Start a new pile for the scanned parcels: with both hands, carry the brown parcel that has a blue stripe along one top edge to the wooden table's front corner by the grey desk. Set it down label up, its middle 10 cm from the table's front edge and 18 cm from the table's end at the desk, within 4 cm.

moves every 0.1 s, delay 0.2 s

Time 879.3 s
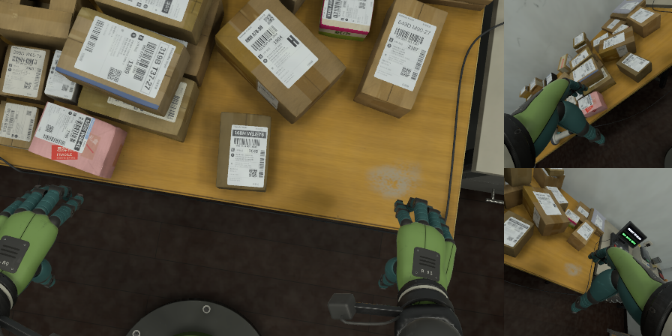C585 R550697237500600500528500596096t515488623i521606624m504606625r487607622l472604602e564699148 L432683240500600500473500404096t515512623i521394624m504394625r487393622l472396602e347667206

hold
Lt507496501i500497499m500499500
Lt537474501i501491496m500491499r500496499
Lt558443487i503475486m500478495r499487495l497496497
Lt550418467i505470479m500461483r497472485l494491493
Lt510412453i505470475m500464479r496469480l490484486
Lt486438464i503484485r496479484l491484485
Lt480468480m501491491r498489489l493487487
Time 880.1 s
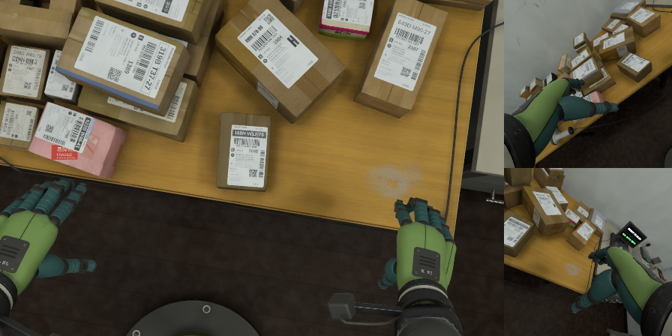C585 R550697237500600500528500596096t515488623i521606624m504606625r487607622l472604602e564699148 L432683240500600500473500404065t579445604i525369610m504362615r486372612l468392600e347667206

Lt487488493i500497496l497495494
Lt492495498l499497496
Rt507504501i500503499m500501500 Lt497498499
Rt537527501i501509496m500509499r500504499 Lt498499500i500499499
Rt558557487i503525486m500522495r499513495l497504497 Lt501500499i500499499
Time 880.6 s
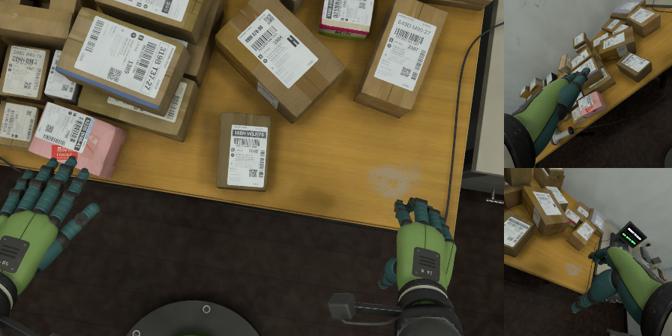C585 R550697237500600500528500596096t515488623i521606624m504606625r487607622l472604602e564699148 L432683240500600500473500404029t557397575i526359600m505347602r483355597l460377586e347667206

Rt550582467i505530479m500539482r497528485l494509493 Lt499499499
Rt510588453i505530475m500535479r496531480l490516486 Li500499498
Rt486562464i503516485m501522484r496521484l491516485 Lt499500500
Rt480531481m501509491r498511489l493513487
Rt488510495i500503496r499505495l497505494 Li500499499
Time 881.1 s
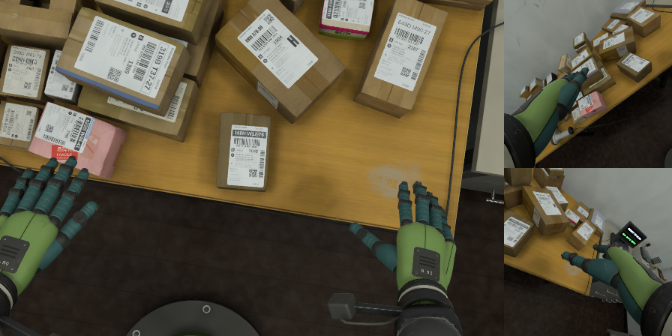C585 R550697237500600500528500596045t576583586i526638603m504648607r484638605l465614595e564699148 L432683240500600500473500404028t556396574i526359600m505347602r483355597l460377585e347667206

Rt492505499l499503496 Li500499499
R493501503500501502500 L499502504499499499500
R482501509500503505500i500501499 L498504511497497496500i501498498
R467502516501505508500t499501499i500501499 L496507519495495493500i501497496
R454503522501507512500 L494510526493493490500
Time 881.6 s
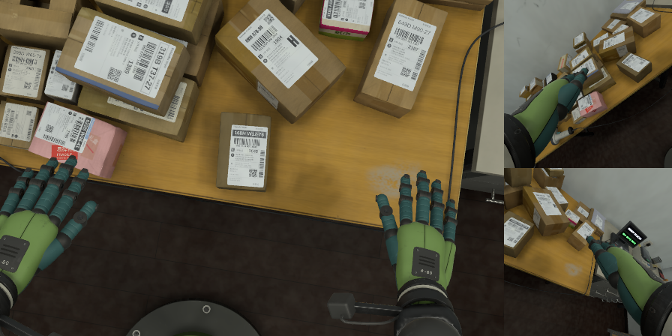C585 R548698238498600500529501596029t556603575i526641600m505653602r483645597l460623585e562699151 L432684242501600499474499403028t555396574i526359600m505347602r483355597l460377585e346668206

R448503526501509514500i500501498 L493512530492492489500i500499499
R446503528501510515500 L492512533492491488500i500500499
R447503527502510515500 L493511533492491488500i500499499
R447502527502510516500i500501499e469501520 L493510532492491487500i500499498
R448501527502510517500i500501499e484491517 L493509533491491486500
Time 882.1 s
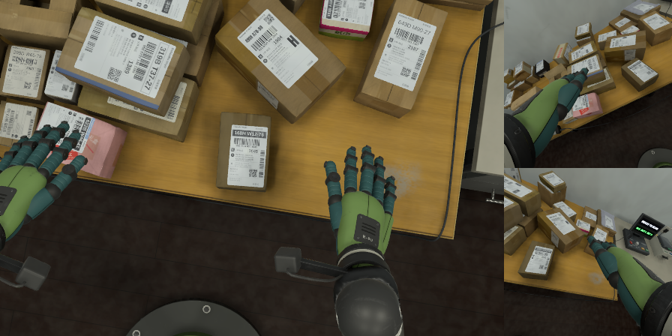C585 R521699251474596504543508590028t556604575i526640601m505653602r483645598l460623585e543703164 L429689257521597486487489402029t555396574i527358599m505347602r483355597l460377585e345672203

R448500528502511518500e494484516 L493509534490490486500i500500499
R449501529502511519500i501502498e496482516 L493509534490489486500i500501500
R450500529502512520500i501503496e488486515 L492508535490488484500i500497496
R451499529502513521500e474496514 L491506536489488483500
R452499529502514522500i500501499 L491506537488487483500
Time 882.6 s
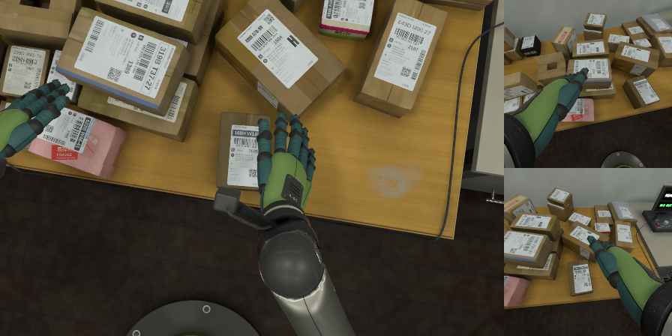C585 R491699268446582516555521580029t556604575i526642600m505653602r483645598l460623585e536695174 L426694275550583475500471404028t555396574i526361602m505347602r483355597l460377585e348676204

R457499528502514523500i500500499 L491505536488487483500
R461499527503515523500i500501499e470503506 L490504534488487482500i500501500
R466499524503515523500i500501498e483497505 L490502532488487482500i500497496
R471498523502514523500e489495505 L490502531487486482500
R478498519502513521500i500500499e492495504 L491502526488488485500
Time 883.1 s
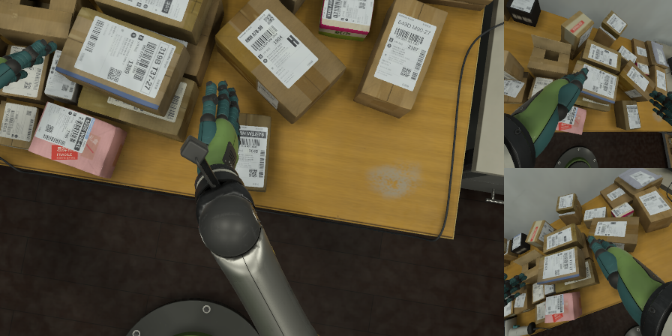C585 R466697284423553536561544566029t556604575i527643598m505653602r483645598l460623585e519696179 L422696294580555474508448415027t555396574i526361602m505347602r483355597l460377585e358679209

R484498515502512518500i500499500e497496503 L492501521490490487500i501497496
R490499511502509514500i500503496e500496503 L494499516493491489500i500501500
R493499507501507511500e502496502 L496500512495493492500i501497496
R497500504500504506500e503497501 L497500507497496495500
R500500501500501502500e502498501
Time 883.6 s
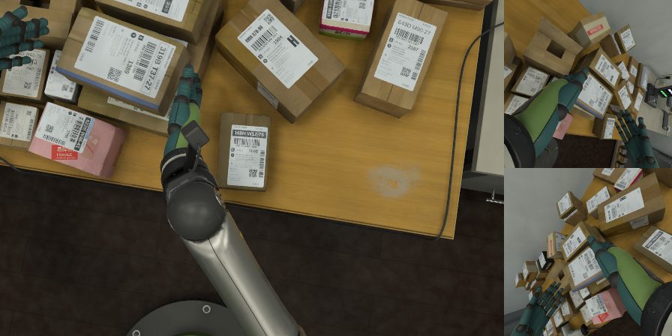C585 R456696294420524554556562555028t556604575i526640602m505653602r483645598l460623585e517693181 L418695307595528484508431428027t555396574i526361602m505347602r483355597l460377585e365678213

Ri500499500 Li500497496
R500500500i500503496 Li500501500
L500501500i500497496
R499506500e502500500 L501506500
R499515500i501503496e505500499 L501515500
